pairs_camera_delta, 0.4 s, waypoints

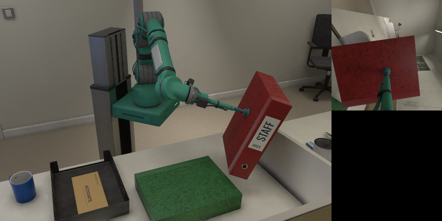R 305 8 1121, 95 29 8, 29 -84 -45, 0. Camera 824, -1 -89 -45

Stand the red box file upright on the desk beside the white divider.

position x=+23 y=+49 z=+33 rotation rx=+2.1 ry=-5.7 rz=-26.1
